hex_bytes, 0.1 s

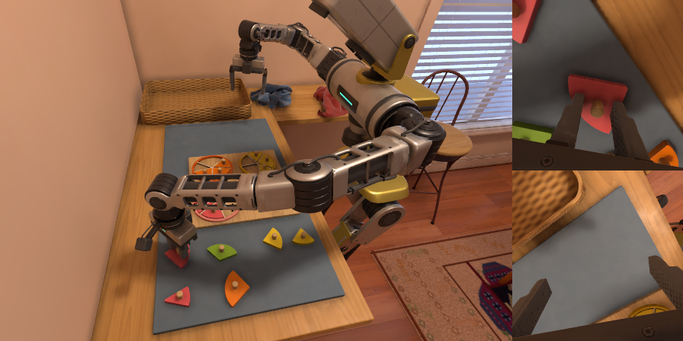R -12 471 1022, 0 100 0, 99 0 -16, 110. L -170 621 397, 0 100 0, -78 0 63, 31. Base. Camera 1497, 3 66 75, 100 -4 0

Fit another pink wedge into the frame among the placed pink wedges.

800800800800800800006800800800800800800FFF800800800
